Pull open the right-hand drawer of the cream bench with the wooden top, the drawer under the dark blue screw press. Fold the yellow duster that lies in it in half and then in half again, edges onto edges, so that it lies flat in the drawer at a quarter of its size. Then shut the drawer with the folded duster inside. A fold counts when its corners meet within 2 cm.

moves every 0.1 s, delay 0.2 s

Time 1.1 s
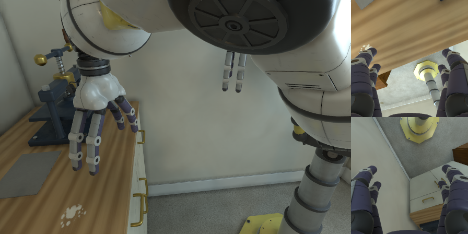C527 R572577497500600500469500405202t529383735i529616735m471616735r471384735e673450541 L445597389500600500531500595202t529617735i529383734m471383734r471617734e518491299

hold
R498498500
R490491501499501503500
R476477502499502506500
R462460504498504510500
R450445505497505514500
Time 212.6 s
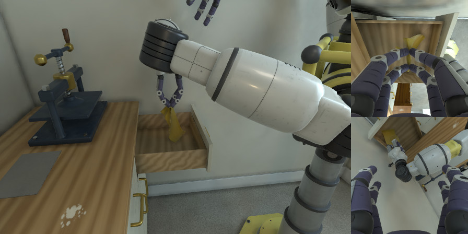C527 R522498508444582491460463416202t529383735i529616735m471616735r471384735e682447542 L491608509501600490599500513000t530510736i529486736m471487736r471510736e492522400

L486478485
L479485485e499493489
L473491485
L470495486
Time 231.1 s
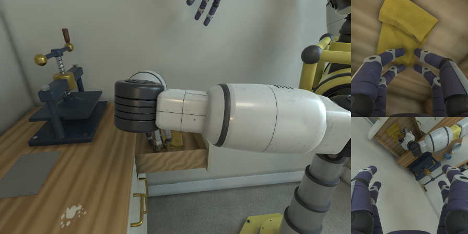C527 R522498508444582491460463416202t529383735i529616735m471616735r471384735e682448542 L475663481500600503549502413026t530525734i529474735m471474735r471526734e478552364

hold
Lm500504499r500496499
Li500501500m500501500r500499500
Lt500501501i500498501m500498501r500501501
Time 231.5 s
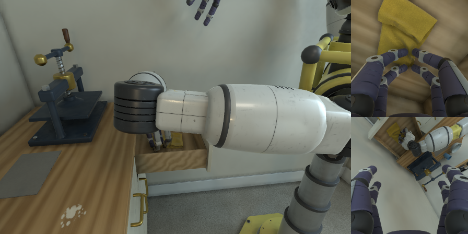C527 R522498508444582491460464416202t529383735i529616735m471616735r471384735e682447542 L475663481501600503549502413008t530518732i529485732m471483732r471517731e478552364

Li500497501r500503502
L500494500t500502501i500496501m500497502r500503502e501493501
L500487500i500497501
L501480501500499500500t500501501i500498501m500497501r500502501
L501477501500497500500t500504501i500495501m500495501r500504501
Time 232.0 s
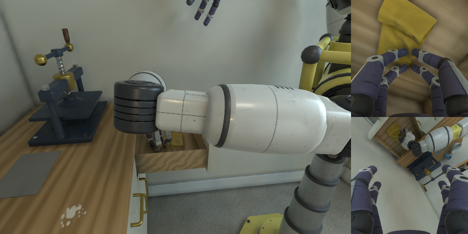C527 R521499508444582491460464416202t529383735i529616735m471616735r471384735e682449542 L475661481501600503549502413013t530520733i529481733m471481733r471520733e478550363

L503481501499493500500i500495501r500504501
L506488502499490500500i500496501
L507492503499488500500
L507493503499487500500
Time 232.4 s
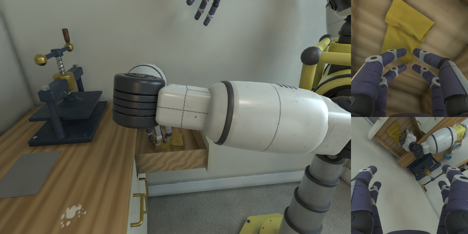C527 R522498508444582491460464416202t529383735i529616735m471616735r471384735e682448542 L476653481500600503557502418022t530524734i529476734m471476734r471523734e479546363

L507493503499487499500
L506493503499487499500
L506493503500487500500
L507493503500487500500
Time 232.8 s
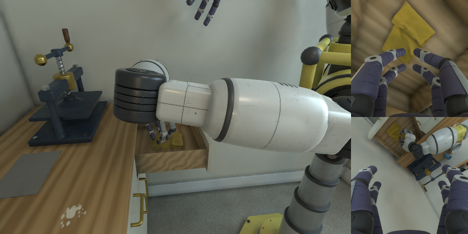C527 R521498508444582491460464416202t529383735i529616735m471616735r471384735e682448542 L479650483500600502572501430022t530524734i529476734m471476734r471524734e479544365

L507493503499488500500e501492504
L507493503499488499500e501492505
L507492503500488500500e502491506
L507494502499487500500
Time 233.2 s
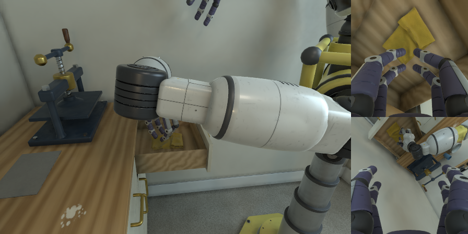C527 R521498508444582491460464416202t529383735i529616735m471616735r471384735e682447542 L481647484500600501584501445022t530524734i529476734m471476734r471524734e480541367

L507493503499487500500
L506492503500487499500
L507492502500488499500
L506493502500488500500
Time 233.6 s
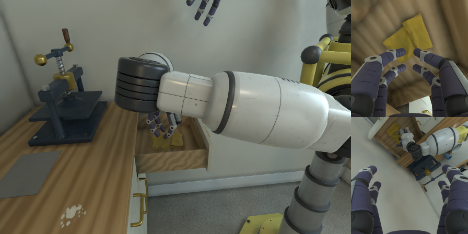C527 R521498508444582491460464416202t529383735i529616735m471616735r471384735e682448542 L484644485499600500592501460022t530524734i529476734m471476734r471524734e480539369

L505494503499490500500
L504496502499493500500
L502498501500496499500
hold
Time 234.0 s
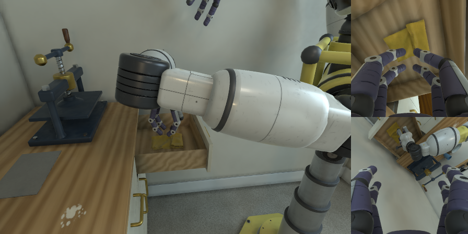C527 R522498508444582491460464416202t529383735i529616735m471616735r471384735e682448542 L487641486499600500597500477022t530524734i529476734m471476734r471524734e481537370

L500500500500500500500
L500500500
Lt500503500i500497500m500497500r500503500
L503503502500498500500
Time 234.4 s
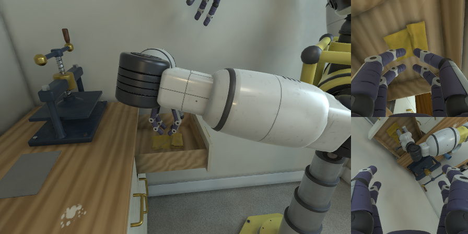C527 R521498508444582491460464416202t529383735i529616735m471616735r471384735e682448542 L487641486500600500598500478022t530524734i529476734m471476734r471524734e481537370

L508507506500495500500m500498500
L516514511500490500500
L521518515500486500500e502503520
L522521516500486500500e503503523
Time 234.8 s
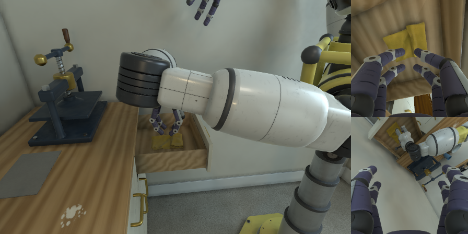C527 R522498508444582491460464416202t529383735i529616735m471616735r471384735e682448542 L489643488500600500599500483028t530527734i529473734m471473734r471526734e481538373

L521522516500487500500
L514524510501491500500
L507525505501496500500
L501521501501499500500
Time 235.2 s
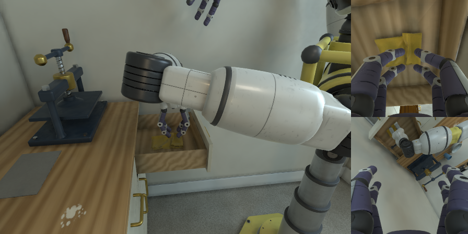C527 R522498508444582491460464416202t529383735i529616735m471616735r471384735e682447542 L498652494500600499600500504028t530527734i529473734m471473734r471527734e482541383

L500517500
L500512500
L500510500
L500507500
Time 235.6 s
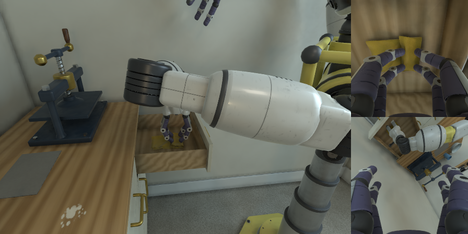C527 R522498508444582491460464416202t529383735i529616735m471616735r471384735e682448542 L499661495500600499600500506028t530527734i529473734m471473734r471527734e481545384

hold
Lr500501501
hold
Lt500498501i500502501m500503501r500498501
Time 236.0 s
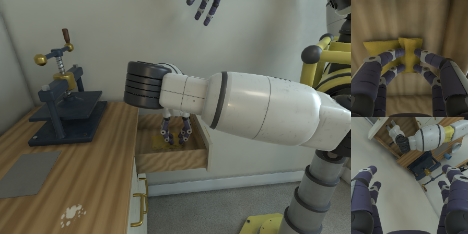C527 R522498508444582491460464416202t529383735i529616735m471616735r471384735e682447542 L499662495500600500600500506027t530526734i529474734m471473734r471526734e481545383

L499502499t500496500i500504500m500504500r500496500
L498502499m500505500r500495500
L497502500t500495500i500505500m500506500r500495500
L496502500t500496500i500505500m500505500r500495500
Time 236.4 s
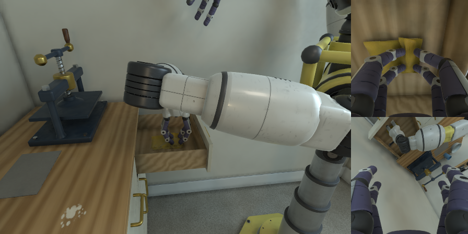C527 R522498508444582491460464416202t529383735i529616735m471616735r471384735e682448542 L498662495500600500600500506020t530523734i529477734m471477735r471522734e481545383

L496502499t500496500m500505500r500495500
L496502499t500495500i500505500m500506500r500495500
L497502499i500504500m500505500r500495500
L497502499t500496500i500504500m500505500r500495500
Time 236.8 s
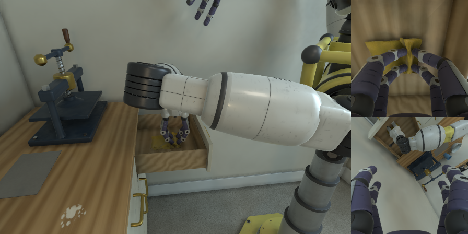C527 R522498508444582491460464416202t529383735i529616735m471616735r471384735e682448542 L497662495500600500600500506009t530517734i529483734m471484735r471517735e481546383

L497502499t500495500i500504500m500506499r500495500
L496502500i500504500m500507499r500499499
Lt500495500i500504500m500507499r500499499
Lt500495500i500505500m500502499
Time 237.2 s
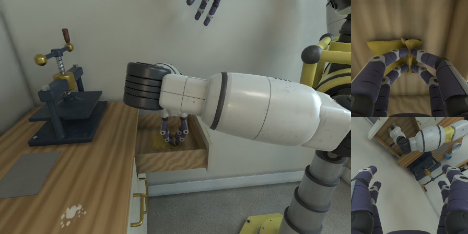C527 R522498508444582491460464416202t529383735i529616735m471616735r471384735e682448542 L495662495500600500600500506001t530513735i529486735m471487735r471518735e481546383

Lt500494499i500505500r500498499
L500503499t500499499i500502499
Lt500495498i500506498m500508498r500494498
Lt500492496i500510496m500512496r500490496
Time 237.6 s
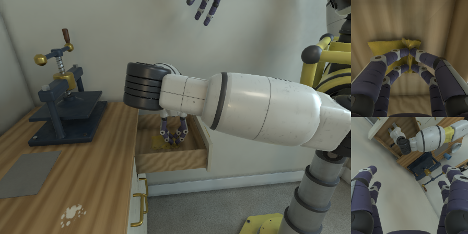C527 R522498508444582491460464416202t529383735i529616735m471616735r471384735e682448542 L495662495500600500600500506000t530513736i529487735m471486735r471518735e481546383

L499499499t500490496i500511495m500514495r500488495e501496502
L499495499m500512495
L499491500r500490496
L500489500
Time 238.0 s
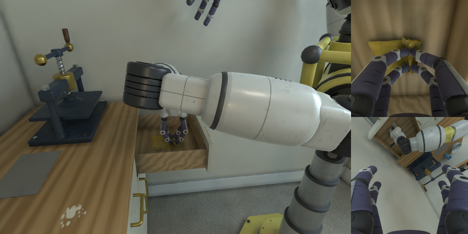C527 R521498508444582491460464416202t529383735i529616735m471616735r471384735e682448542 L495661495500600500600500506000t530512735i529487735m471490735r471516734e481545382

L499489500
L499490500
L499493501
hold
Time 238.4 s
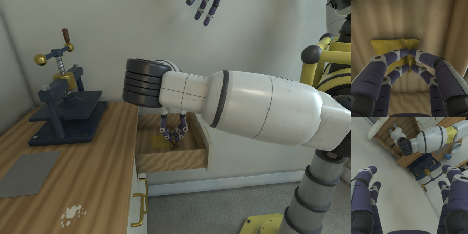C527 R521498508444582491460464416202t529383735i529616735m471616735r471384735e682448542 L495657495500600500600500506000t530512735i529487735m471490735r471516734e481543382

hold
hold
Lt500499498i500503499m500498500r500503500
hold
Lt500498498
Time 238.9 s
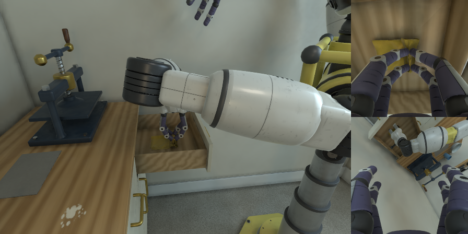C527 R522498508444582491460464416202t529383735i529616735m471616735r471384735e682448542 L495656495500600500600500506000t530512735i529487735m471490735r471516734e481542382

Lm500498500r500503501
Lm500498500
Lm500498500
Lm500498500r500501500
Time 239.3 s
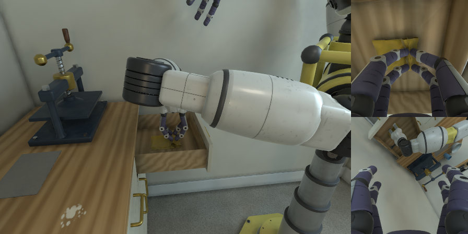C527 R522498508444582491460464416202t529383735i529616735m471616735r471384735e682448542 L495656495500600500600500506000t530512734i529487735m471487735r471520735e481542382

Lm500498500
Lm500498500
Lm500498500
Lm500497500
hold
Lr500502500
Lm500498500
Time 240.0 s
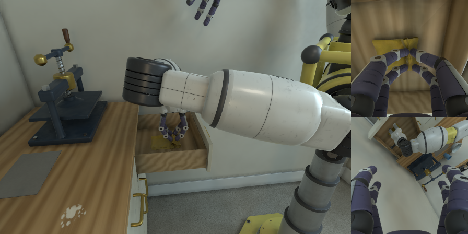C527 R522498508444582491460464416202t529383735i529616735m471616735r471384735e682448542 L495656495500600500600500506000t530512734i529487735m471483735r471521735e481542382

Lm500498500
Lr500502500
Lm500498500
Lm500498500r500502500
Lr500502500
Lm500498500
Lm500498500r500502500
Lr500502500
